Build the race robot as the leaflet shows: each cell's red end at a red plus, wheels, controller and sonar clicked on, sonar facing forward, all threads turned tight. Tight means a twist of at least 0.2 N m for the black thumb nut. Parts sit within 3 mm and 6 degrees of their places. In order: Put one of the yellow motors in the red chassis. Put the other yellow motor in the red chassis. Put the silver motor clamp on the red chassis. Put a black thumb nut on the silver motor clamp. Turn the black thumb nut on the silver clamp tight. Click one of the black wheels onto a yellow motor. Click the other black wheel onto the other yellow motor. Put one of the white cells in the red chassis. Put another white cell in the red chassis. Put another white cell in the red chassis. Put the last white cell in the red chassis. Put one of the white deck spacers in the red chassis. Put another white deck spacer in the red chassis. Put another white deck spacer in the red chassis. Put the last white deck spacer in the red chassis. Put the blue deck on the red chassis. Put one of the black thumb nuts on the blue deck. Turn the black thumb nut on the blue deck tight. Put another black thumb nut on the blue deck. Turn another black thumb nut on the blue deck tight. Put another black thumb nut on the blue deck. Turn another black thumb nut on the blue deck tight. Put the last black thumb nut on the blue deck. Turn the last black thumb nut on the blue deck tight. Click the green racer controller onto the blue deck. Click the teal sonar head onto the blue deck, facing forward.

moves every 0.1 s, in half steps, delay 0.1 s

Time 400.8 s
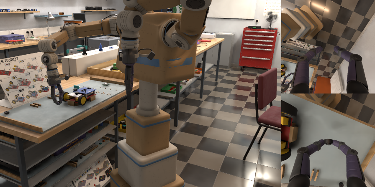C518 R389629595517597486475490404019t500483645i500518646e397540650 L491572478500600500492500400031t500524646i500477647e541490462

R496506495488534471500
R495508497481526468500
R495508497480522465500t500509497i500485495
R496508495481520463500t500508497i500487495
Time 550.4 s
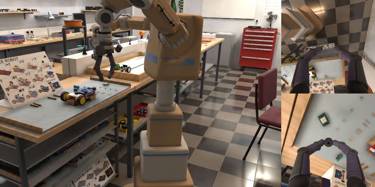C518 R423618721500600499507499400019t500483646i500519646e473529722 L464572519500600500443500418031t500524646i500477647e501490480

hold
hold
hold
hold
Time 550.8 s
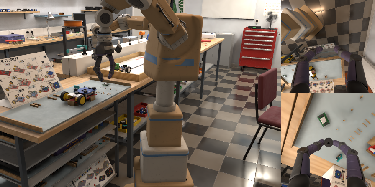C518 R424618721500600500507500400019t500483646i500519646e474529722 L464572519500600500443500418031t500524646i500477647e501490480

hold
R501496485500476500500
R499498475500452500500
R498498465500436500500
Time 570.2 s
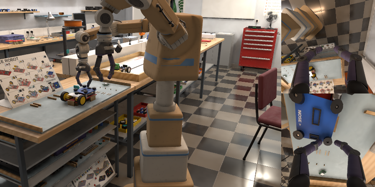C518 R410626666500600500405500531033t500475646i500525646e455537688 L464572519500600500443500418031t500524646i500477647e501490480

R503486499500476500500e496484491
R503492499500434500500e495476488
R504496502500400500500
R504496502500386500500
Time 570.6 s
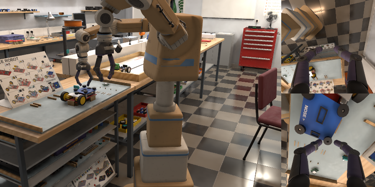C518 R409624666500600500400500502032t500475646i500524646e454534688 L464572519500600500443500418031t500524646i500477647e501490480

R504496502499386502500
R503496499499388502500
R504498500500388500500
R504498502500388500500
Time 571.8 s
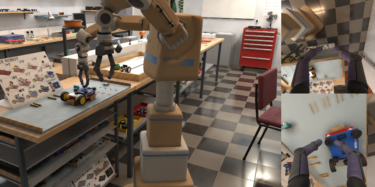C518 R409624666500600500572500431032t500475646i500524646e454527686 L464572519500600500443500418031t500524646i500477647e501490480

R504496502499386502500e500506500
R502496501499386502500
R504500500500388500500e497508492
R503496499502386501500
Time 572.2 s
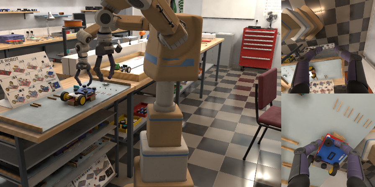C518 R410624666500600499600500504032t500475646i500524646e454527687 L464572519500600500443500418031t500524646i500477647e501490480

R504498502502388501500e498506495
R504498502500388500500 Le495498502
R504496502500386500500e498504495
R502494501499384502500e498504499
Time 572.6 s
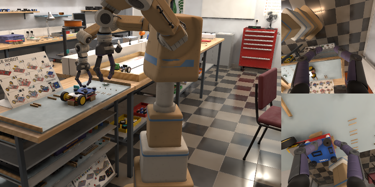C518 R409624666500600500567500574032t500475646i500524646e454527686 L464572519500600500443500418031t500524646i500477647e501490480

R505502503500388500500e499512497
R504496502500386500500
R504496500500386500500
R503496499499386502500e500492491
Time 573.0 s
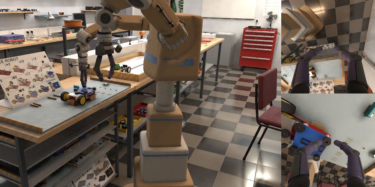C518 R410624666500600500493500600032t500475646i500524646e454527686 L464572519500600500443500418031t500524646i500477647e501490480

R503502499499412502500
R502508501500452500500
R504508502
hold
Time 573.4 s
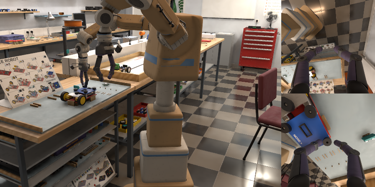C518 R410625666500600500445500584032t500475646i500524646e454525685 L464572519500600500443500418031t500524646i500477647e501490480

hold
hold
Rt500504500i500495500
hold
Rt500504500
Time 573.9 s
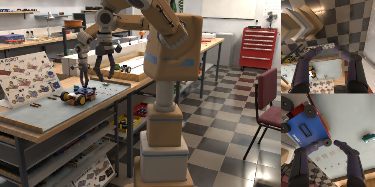C518 R410626666500600500446500584028t500477646i500522646e454526685 L464572519500600500443500418031t500524646i500477647e501490480

Rt500499500i500495500
Rt500499500i500495500
hold
Ri500495500
Rt500503499i500496498
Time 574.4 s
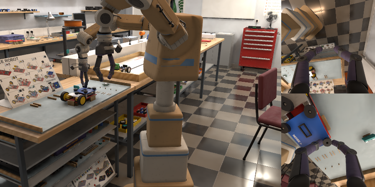C518 R409626666500600500446500584022t500477646i500516647e454526685 L464572519500600500443500418031t500524646i500477647e501490480

Rt500508498i500489496
Rt500513496i500483492
R504498500500524500500t500513496i500482492
R504498500500566500500t500513496i500481492
R504496502500598500500
R502496501500612500500
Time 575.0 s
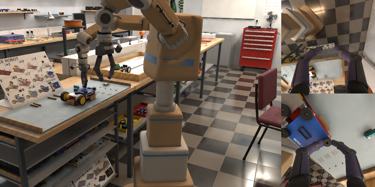C518 R410626666500600500463500593018t500480646i500515646e454527685 L464572519500600500443500418031t500524646i500477647e501490480

R502498501500614500500
R502498501499612502500
R504498502500614500500
R504498502500616500500
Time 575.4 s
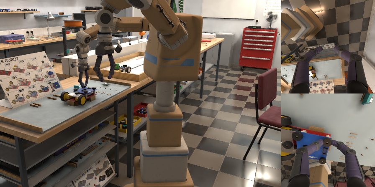C518 R410626666500600500540500592018t500480646i500514646e454531687 L464572519500600500443500418031t500524646i500477647e501490480

R504496502500614500500
R503496504500612500500
R503498504500612500500e497504492
R503498504500614500500
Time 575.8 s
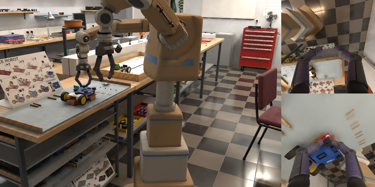C518 R410626665500600499594501535018t500480646i500515646e454535688 L464572519500600500443500418031t500524646i500477647e501490480

R503496504500612500500e498500495
R502498505500614500500e497498492
R503496506501614498500
R503496506501614498500e498504490
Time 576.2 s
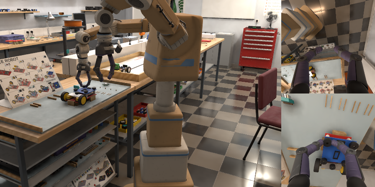C518 R409626665499600499590500457018t500480646i500515646e454535688 L464572518500600500443500418031t500524646i500477647e501490480

R505498507500612500500e497498496
R505496507500612500500e499496497
R505498507500614500500e499496493
R506498505501612498500e498506490
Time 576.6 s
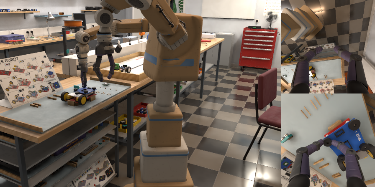C518 R409626665499600499532500405018t500481646i500516647e454535688 L464572518500600500443500418031t500524646i500477647e501490480

R508496506501614498500e499504493
R508498506501616498500e499504493
R508498506500614500500e498500495
R506498505500612500500e499500493
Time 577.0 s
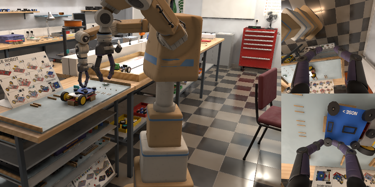C518 R409626665500600500453500412018t500482646i500516647e454535688 L464572519500600500443500418031t500524646i500477647e501490480

R506498505498612499500e498498495
R506498505500614500500e497502494
R506496505501614498500e500502491
R505496503501612498500
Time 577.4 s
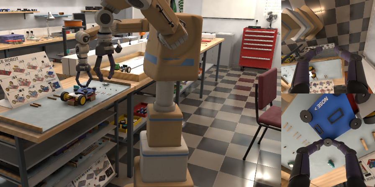C518 R409626665499600500404499471018t500482646i500516647e454535688 L464572519500600500443500418031t500524646i500477647e501490480

R505498503500588500500
R505496503500546500500t500510496i500479491
hold
hold
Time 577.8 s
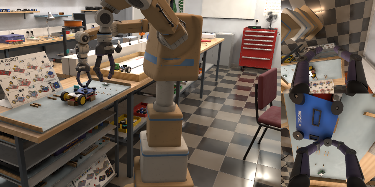C518 R409626666500600500405500531018t500481646i500516647e455537688 L464572519500600500443500418031t500524646i500477647e501490480

Rt500508497i500484494
Rt500503499i500495498
Rt500499500i500501500
Rt500497500i500503500
R505498503t500495500i500505500
Rt500495500i500507500
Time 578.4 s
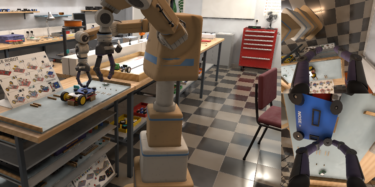C518 R409626666500600500405500531022t500479646i500518647e455537688 L464572519500600500443500418031t500524646i500477647e501490480

Rt500499500
Ri500503500
R504496500
R504490500
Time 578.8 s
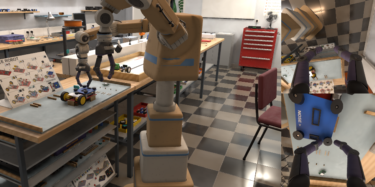C518 R409626666500600500405500531031t500476646i500524647e455537688 L464572519500600500443500418031t500524646i500477647e501490480

R502486501500494500500
R503488499499456502500e496478495
R503494499499414502500e498474495
R504496502500390500500
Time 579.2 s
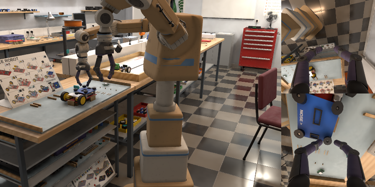C518 R409624666500600500402500520031t500476646i500524647e454535688 L464572519500600500443500418031t500524646i500477647e501490480

R504496502500386500500
R504496502500388500500
R504496502500386500500
R504498500500384500500
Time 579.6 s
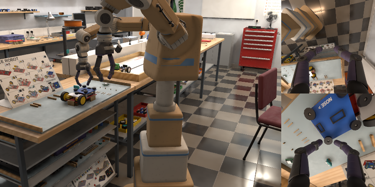C518 R409624666500600500416500446031t500476646i500524647e454530687 L464572519500600500443500418031t500524646i500477647e501490480

R503496499499388502500
R504498500499388502500e498496495
R504496502500386500500e499504493 Le496502503
R504498502502388501500
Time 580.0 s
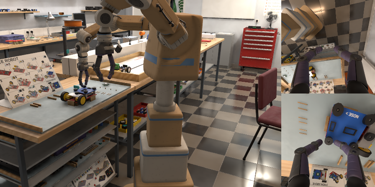C518 R409624666500600499482499402031t500476646i500524647e454527687 L464572519500600500443500418031t500524646i500477647e501489480

R504498500502388501500e497504494
R502494501500388500500
R504498502500388500500e498508495
R502498501500386500500
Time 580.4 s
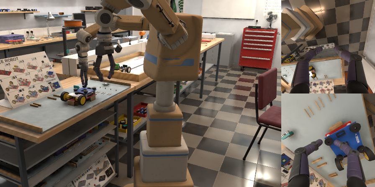C518 R410624666500600500557500418031t500476646i500524647e454527686 L464572519500600500443500418031t500524646i500477647e501490480

R504498502500386500500e497506494
R502496501499388502500
R504498502499388502500e498504499
R504498500500386500500e498508495
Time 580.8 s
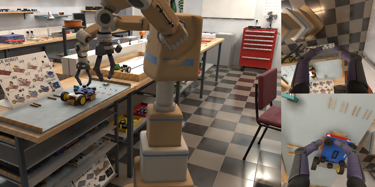C518 R409624666500600499599500484031t500476646i500524647e454527686 L464572519500600500443500418031t500524646i500477647e501490480

R504498500500388500500 Le496500503
R504498500502386501500e498502490
R502492501499386502500e499506497
R505502503500388500500e496514498
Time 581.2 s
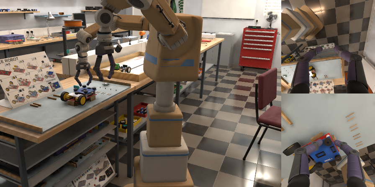C518 R409623665500600500580500560031t500476646i500524647e454526686 L464572519500600500443500418031t500524646i500477647e501489480

R503498504499386502500
R502498501499384502500e499498493
R504496500500386500500
R504496500500386500500
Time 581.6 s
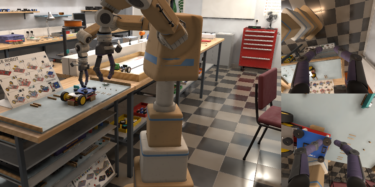C518 R409624666500600499514501599031t500476646i500524647e454527686 L464572519500600500443500418031t500524646i500477647e501490480

R502498501499396502500
R504504502499430502500
R504510502
R504508502500496500500
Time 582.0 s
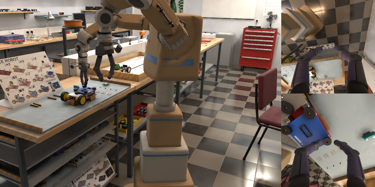C518 R409624666500600499447500585031t500476646i500524647e454524685 L464572519500600500443500418031t500524646i500477647e501490480

hold
hold
hold
Rt500505500i500494499
hold
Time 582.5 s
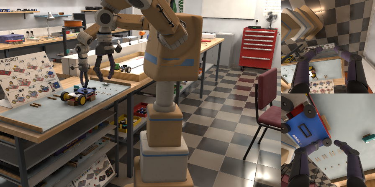C518 R409626666500600499446500584031t500477646i500524647e454525685 L464572519500600500443500418031t500524646i500477647e501490480

Rt500505500i500494500
Rt500499500i500495500
Ri500496500
Ri500495500
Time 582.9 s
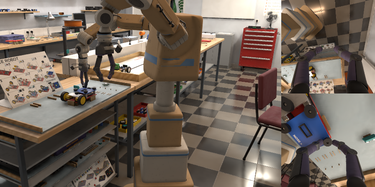C518 R410626666500600499446500584022t500479647i500517647e454525685 L464572519500600500443500418031t500524646i500477647e501490480

Rt500506498i500496498
Rt500512497i500490496
Rt500516494i500483492
hold
R502498501500524500500t500514495i500482492
R502496501500566500500
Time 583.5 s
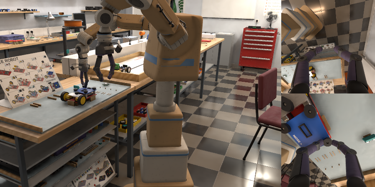C518 R410626666500600499446500584018t500481646i500516646e454525685 L464572519500600500443500418031t500524646i500477647e501490480

R504496502500600500500
R504498502500612500500
R502496501500612500500
R502496501500614500500
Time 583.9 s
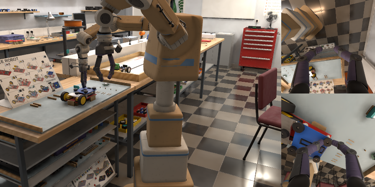C518 R410626666500600499511501599018t500481646i500515646e454528686 L464572519500600500443500418031t500524646i500477647e501490480

R504496502500614500500
R504496502500614500500
R503498504501614498500
R503496504501614498500
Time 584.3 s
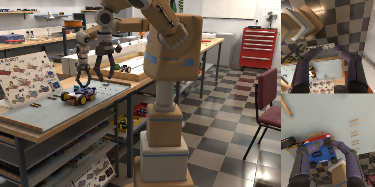C518 R409626665499600500579501561018t500481646i500516646e454532688 L464572519500600500443500418031t500524646i500477647e501490480

R503496504500614500500
R504498505500616500500e499508497
R503496506500616500500
R503496506500612500500e497498494
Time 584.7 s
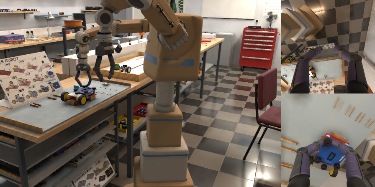C518 R409626665500600499599500486018t500481646i500516646e454536688 L464572519500600500443500418031t500524646i500477647e501490480

R503496506500614500500e497494492
R506496505501612498500
R506498505501614498500e498504490
R506498505500614500500e497500496
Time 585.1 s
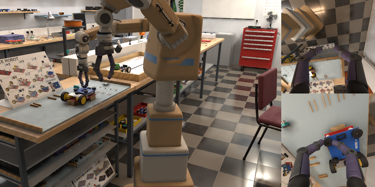C518 R409626665500600499558500419018t500482646i500516646e454535688 L464572519500600500443500418031t500524646i500477647e501489480

R506496505500612500500e498496495
R506496505500612500500e497500494
R506496505501612498500e499502488
R507498504499612497500e498502490
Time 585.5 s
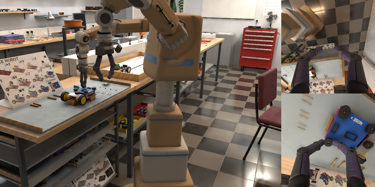C518 R409626665499600500483500402018t500483646i500517646e454535688 L464572519500600500443500418031t500524646i500477647e501490480

R507496504498614499500e498502495
R505496503500614500500e498500495
R505496503500614500500
R505496503500614500500t500511496i500479492e497502494
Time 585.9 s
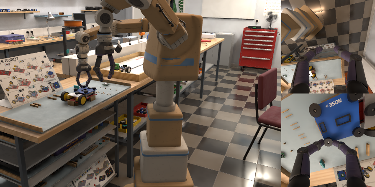C518 R409626665500600500417500444018t500483646i500518646e454535688 L464572519500600500443500418031t500524646i500477647e501489480

R505496503500614500500e497498492
R504496502500612500500
R504496502500590500500
R505496503500546500500
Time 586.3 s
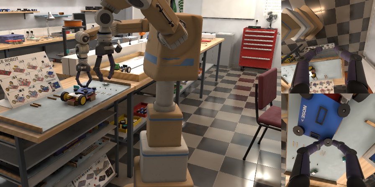C518 R409626666499600500402500520018t500482646i500517647e454536688 L464572519500600500443500418031t500524646i500477647e501490480

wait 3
Rt500506498i500489496
Rt500499500i500499500
Rt500498500i500502500
Rt500496500i500504500
Rt500495500i500506500
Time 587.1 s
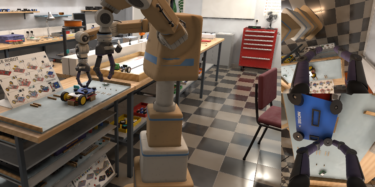C518 R409626666499600500405500531022t500480646i500518647e455537688 L464572519500600500443500418031t500524646i500477647e501490480

Rt500496500
Rt500498500i500503500
R503498499
R503494499
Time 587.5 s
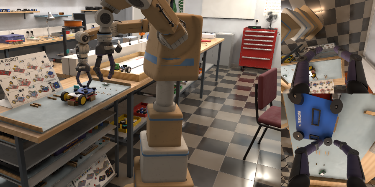C518 R409626666500600500405500531030t500477646i500523647e455537688 L464572519500600500443500418031t500524646i500477647e501490480

R504488500
R504484500500476500500
R504490502500432500500
R502496501500398500500e495480488
